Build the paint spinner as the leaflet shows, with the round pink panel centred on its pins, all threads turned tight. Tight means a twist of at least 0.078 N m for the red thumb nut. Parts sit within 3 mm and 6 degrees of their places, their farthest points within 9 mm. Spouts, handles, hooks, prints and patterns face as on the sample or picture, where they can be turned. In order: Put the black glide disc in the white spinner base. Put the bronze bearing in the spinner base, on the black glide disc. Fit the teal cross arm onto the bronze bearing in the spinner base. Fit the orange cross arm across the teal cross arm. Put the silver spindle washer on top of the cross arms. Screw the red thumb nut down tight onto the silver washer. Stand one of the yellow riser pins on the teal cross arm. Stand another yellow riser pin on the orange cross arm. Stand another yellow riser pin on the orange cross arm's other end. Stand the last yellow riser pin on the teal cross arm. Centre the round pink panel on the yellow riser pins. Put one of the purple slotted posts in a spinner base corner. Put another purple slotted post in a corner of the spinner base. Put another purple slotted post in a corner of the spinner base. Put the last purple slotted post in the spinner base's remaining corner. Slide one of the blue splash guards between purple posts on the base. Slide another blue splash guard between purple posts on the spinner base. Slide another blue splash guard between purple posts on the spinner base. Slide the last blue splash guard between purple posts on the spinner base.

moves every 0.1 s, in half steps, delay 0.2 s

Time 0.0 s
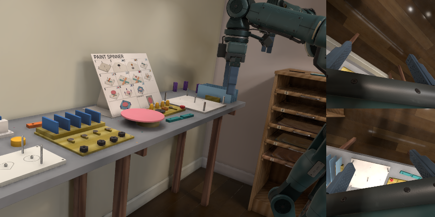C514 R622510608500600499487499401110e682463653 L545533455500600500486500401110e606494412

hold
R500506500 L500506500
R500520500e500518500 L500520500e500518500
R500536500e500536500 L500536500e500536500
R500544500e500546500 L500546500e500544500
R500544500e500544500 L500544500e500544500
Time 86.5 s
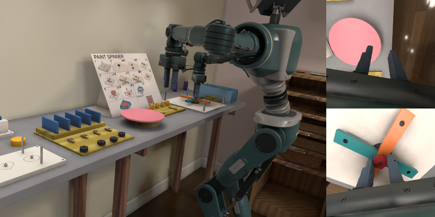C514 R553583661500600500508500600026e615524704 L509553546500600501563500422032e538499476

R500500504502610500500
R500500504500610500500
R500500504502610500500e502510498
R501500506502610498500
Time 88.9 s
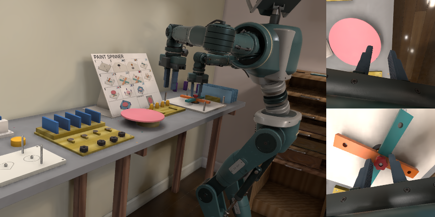C514 R553584661500600500596500529033e616529702 L509553546500600501563500422032e538499476

R500500500500392500500
R500500498500392500500
R500498498498390500500
R500500500498390500500
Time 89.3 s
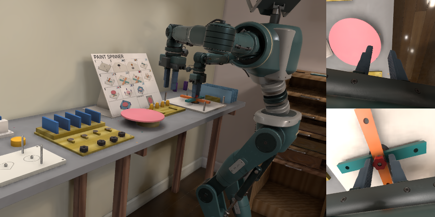C514 R553584661500600501544499590033e615525703 L509553546500600501563500422032e538499476

R500500500500390500500
R500500500500390500500
R500500500500390500500
R500500500500392500500
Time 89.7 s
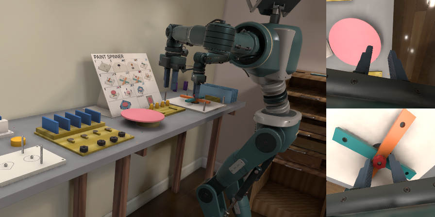C514 R553584661500600500463500593033e614522704 L509553546500600501563500422032e538499476

R500500500498392500500
R500500498498390500500
R500500500500390500500e494480503
R500500500500390500500
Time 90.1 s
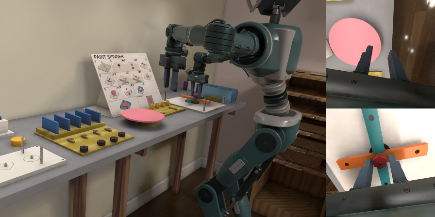C514 R553584661500600500407500536033e614519704 L509553546500600501563500422032e538499476

R498498500500390500500
R500500500500390500500
R500500500500390500500
R500500498498392500500
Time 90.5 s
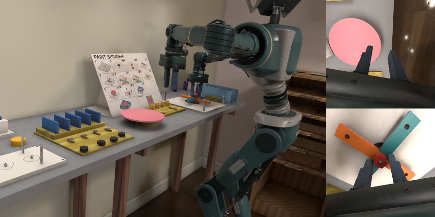C514 R553584661500600501411500455033e612516705 L509553546500600501563500422032e538499476

R500500498498392500500
R500500500500390500500
R500500500500398500500
R500500500500436500500
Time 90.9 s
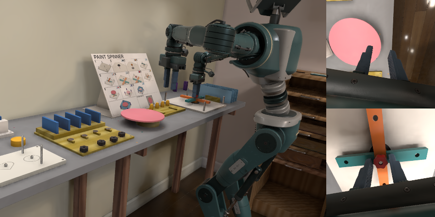C514 R553584661500600500472500404033e612514705 L509553546500600501563500422032e538499476

hold
R500500500500496500500
hold
hold
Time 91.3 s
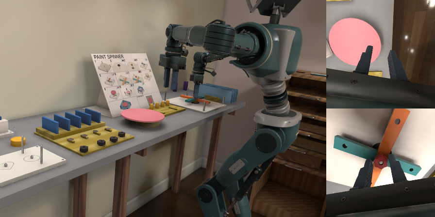C514 R553584661500600500500500400033e612513705 L509553546500600501563500422032e538499476

R500500500500502500488
hold
R500500500500500500500
hold
hold
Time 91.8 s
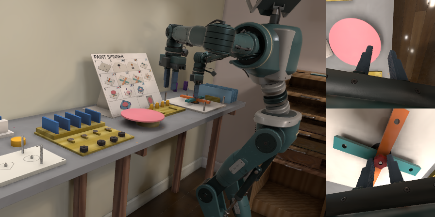C514 R553584661500600500500500400025e612513705 L509553546500600501563500422032e538499476

R500500502500500500493
R500500502500500500504
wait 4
R500500502502542500500
R500500502502586500500e500500500
R500500502500602500500
R500500502500602500500
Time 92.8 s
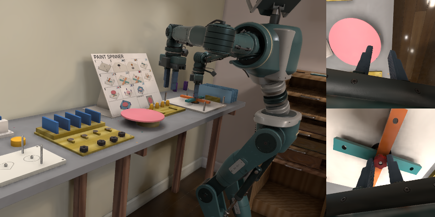C514 R553584661500600500479500402025e612514705 L509553546500600501563500422032e538499476

R500500502502602500500
R500500502502604500500
R500500502500604500500
R500500502500602500500
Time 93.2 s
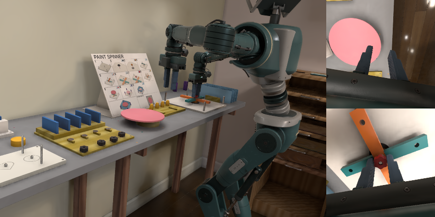C514 R553584661500600500417500445025e613516705 L509553546500600501563500422032e538499476

R500500502500602498500
R500500502500602498500
R500500502502602500500
R500500502502604498500
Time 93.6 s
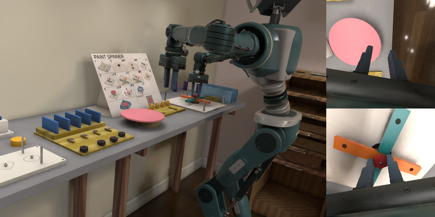C514 R553584661500600500402500519025e614519704 L509553546500600501563500422032e538499476

R500500502500602498500e500506498
R498500502500602500500
R498500502500602500500
R498500504500604500500
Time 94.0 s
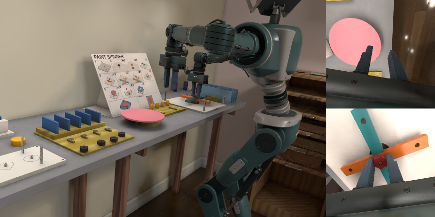C514 R553584661500600500443500582025e614521704 L509553546500600501563501422032e538499476

R498500504500602500500
R498500504500602500500
R498500504500604500500
R500500504502606500500
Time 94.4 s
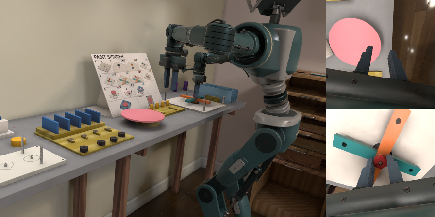C514 R553584661500600500516500599026e615524703 L509553546500600501563500422032e538499476

R500502504502604500500
R500502504500596498500
R500502504500562498500
R502502502500524500500
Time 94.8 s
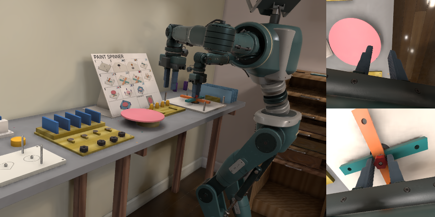C514 R553584661500600500580500560027e615528702 L509553546500600501563500422032e538499476

hold
hold
R502502502502546498500e500502500
R502502502502590498500
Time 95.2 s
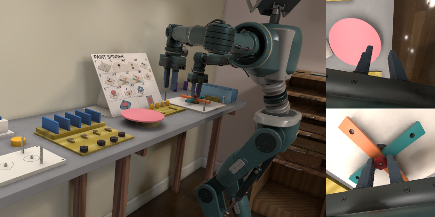C514 R553584661500600500589500545025e616528702 L509553546500600501563500422032e538499476

R502502502500604500500
R502502500500606500500
R500500500500606498500
R500500500500600498500
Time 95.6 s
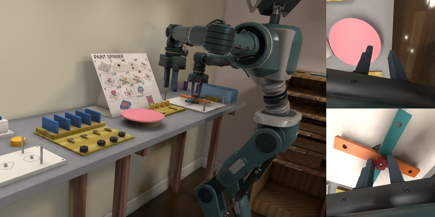C514 R553584661499600500599501485026e616531702 L509553546500600501563500422032e538499476

R498500500500564500500
hold
hold
hold
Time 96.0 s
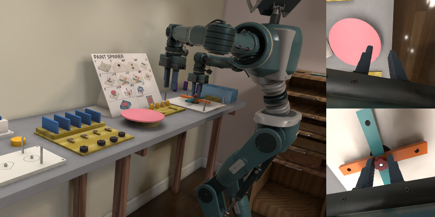C514 R553584661500600500576500435026e617534701 L509553546500600501563500422032e538499476

R496500500500502502511
hold
hold
hold
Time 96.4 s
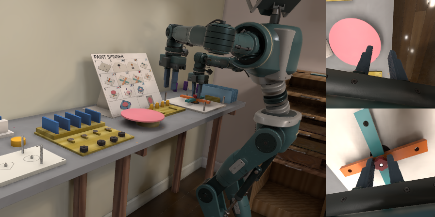C514 R553584661500600500575500434035e617534701 L509553546500600501563500422032e538499476

hold
hold
R498490498
R498472496500498500500
R478466482500490500500
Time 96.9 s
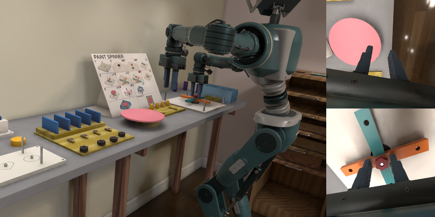C514 R553583661500600500575500434037e617534701 L509553546500600501563500422032e538499476

R449474456500476498500
R424486436500466500500
R418494431500462500500
R420500433500462500500
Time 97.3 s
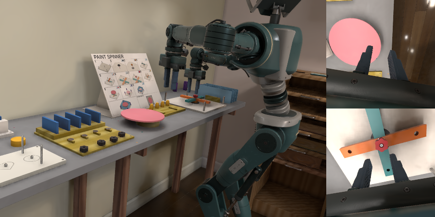C514 R543578653500600500584500446037e604531695 L509553546500600501563500422032e538499476

R420504433500462502500
R418504433500462502500
R418506433500464502500
R429506440500468502500
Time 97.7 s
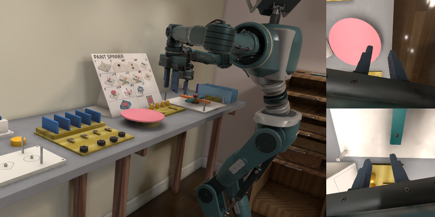C514 R525578638500600501596500473037e587528680 L509553546500600501563500422032e538499476

R449506456500476502500
R469504475500486502500
R487502491500494502500
R496500498
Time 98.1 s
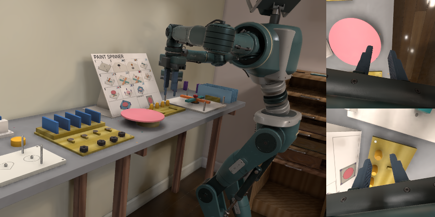C514 R513579629499600502600501491037e578525666 L509553546500600501563500422032e538499476

hold
hold
R500516500500500500494
R500532500
R500544500
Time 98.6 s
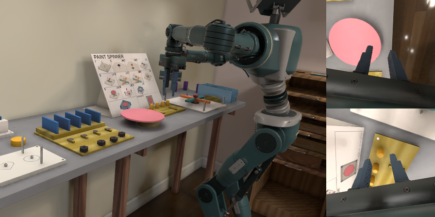C514 R512579628499600502600502492037e578526666 L509553546500600501563500422032e538499476

R500546500
R500540498
R500526500
R500512500
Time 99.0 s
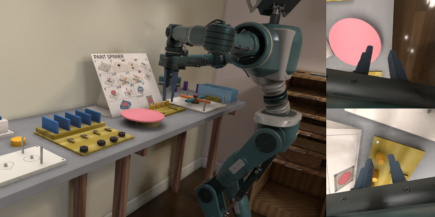C514 R512588628499600502600501492031e578530664 L509553546500600501563500422032e538499476

hold
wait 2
R500500500500500500478
hold
hold
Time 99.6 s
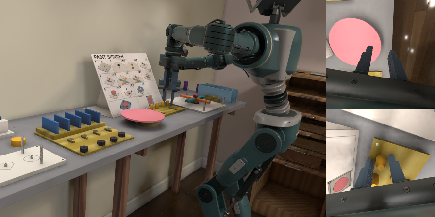C514 R512591628499600502600501492031e578531664 L509553546500600501563500422032e538499476

hold
hold
hold
hold
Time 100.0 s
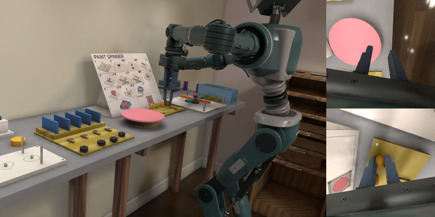C514 R512591628499600502600501492018e578531664 L509553546500600501563500422032e538499476

hold
R500484500
R502464504
R516442516
R532430531
R548436547
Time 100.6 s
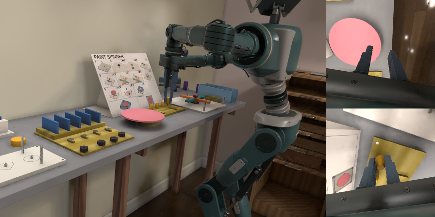C514 R514584630499600502600502492018e579528667 L509553546501600501563500422032e538499476

R561450557
R568466563
R570476566
R572482568
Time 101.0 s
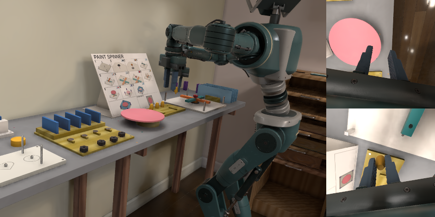C514 R526572641498600501600502492018e588525683 L509553546501600501563500422032e538499476

R574488570
R574496570
R572502568
R572508568
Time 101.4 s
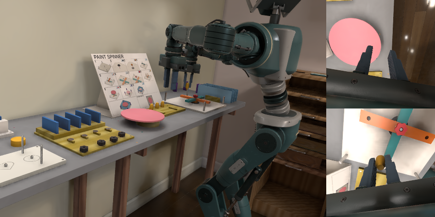C514 R542569656499600501600501492018e604525698 L509553546501600501563500422032e538499476

R572514568
R568528565
R559538556
R538542536
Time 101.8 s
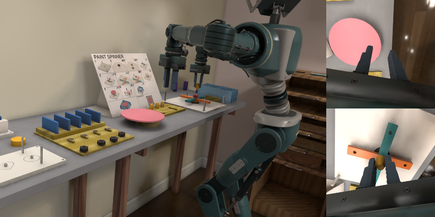C514 R558573670499600500600501492018e624525707 L509553546500600501563500422032e538499476

R516538514
R504524504
hold
hold
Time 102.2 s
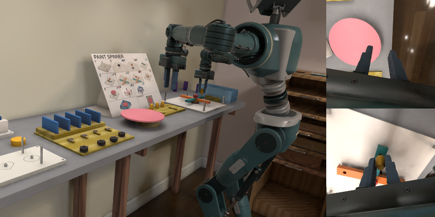C514 R563580675500600500600500492018e631527708 L509553546500600501563500422032e538499476

hold
R498506500498500500500
R498510500
R500514500494500503500
R500514500491500507500
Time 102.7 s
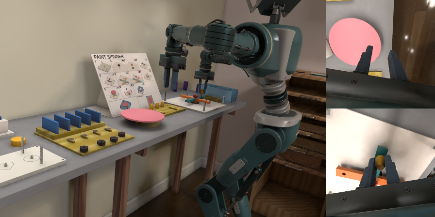C514 R563581675500600500600500492018e631528708 L509553546500600501563500422032e538499476

R500518502493500507500
R500524500494500503500
R500532500
R502536500
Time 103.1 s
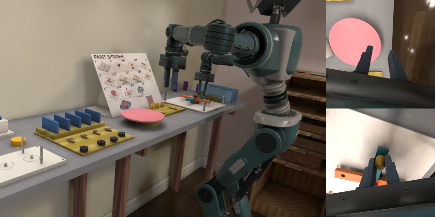C514 R563584675495600495600504492018e635529708 L509553546500600501563501422032e538499476

R502530498500500500500
hold
hold
R502516498
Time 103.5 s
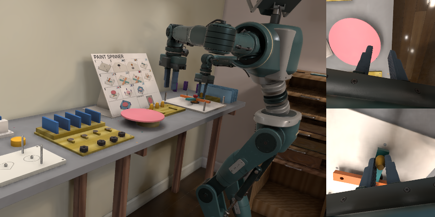C514 R563586676494600494600505492018e636529708 L509553546500600501563501422032e538499476

R502508498e494496501
R502502498504500496500
R502496498506500495500
R502494498505500493500
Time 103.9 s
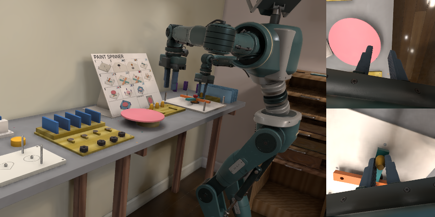C514 R563585676495600495600504492018e634528708 L509553546500600501563500422032e538499476

R500494498505500493500
hold
R500498500502500500500
hold
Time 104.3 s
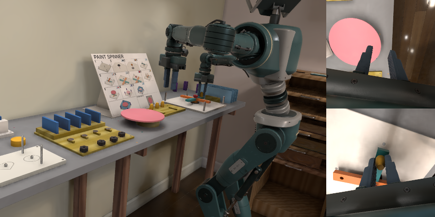C514 R563584675500600499600500491018e631528708 L509553546500600501563500422032e538499476

hold
R500500500500500500511 L500506514500494500500
L498512534500486500500
L496520557500476500500
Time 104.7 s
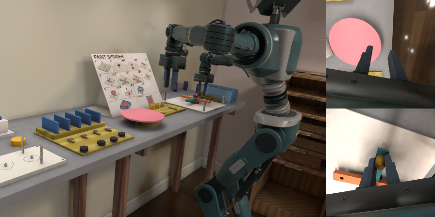C514 R563584675500600500600500491018e631528708 L509553547500600501563500423032e537500477

R498498500 L496526575500470500500
R500482500 L497530583500466500500
R502464502 L498530585500464500500
R513438507 L496528585500464502500
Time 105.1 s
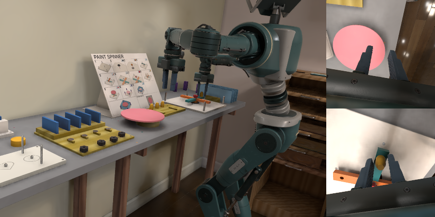C514 R563584675500600500600500491029e631527708 L508558560500600501577500436032e523507488

R525420511 L496528585500466502500e447532581
R549424521 L498530585500466500500
R568438530 L498530585500464500500
R581452537 L497530583500464500500
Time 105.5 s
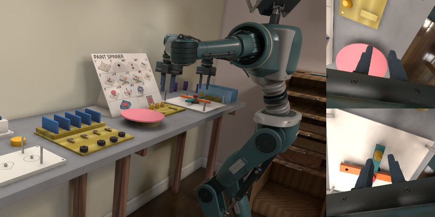C514 R567569677499600500600501491029e637521710 L508564579500600500591500458032e511514506

R587460538 L495528583502464502500
R591468540 L496530585502464502500
R591476540 L498530585502466500500
R591482540 L498528585500466500500
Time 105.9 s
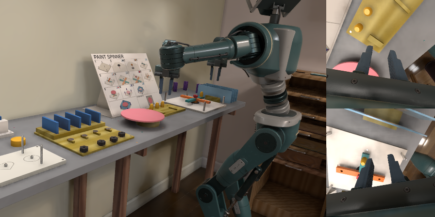C514 R585559685499600499600501491029e658513711 L507571597500600500599500485032e505522524

R591484540 L497526579500466500500
R591486540 L497522563502474502500
R589488538 L499516540502484502500
R570492530 L498506520500492500500
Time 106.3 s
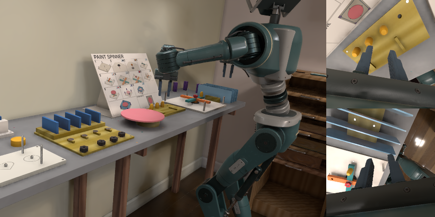C514 R605555694499600499600501491029e683504703 L507577615500600500599500510032e505526541

R547496521
R521500512
R506502503
hold
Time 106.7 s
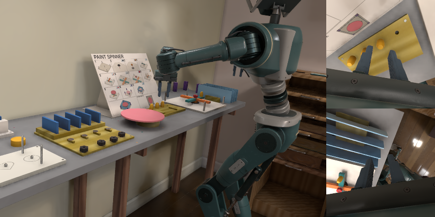C514 R619553700499600499600501491029e694498695 L506578619500600500599500516032e505527543

R500500500
R500500500502500500500 L500504500
L500516498
L500530498
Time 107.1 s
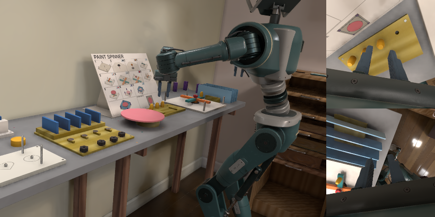C514 R619554700499600499600501491029e694498695 L506578619500600500599500516032e505527543

L500542500
L500548500
L500540500
L500526500
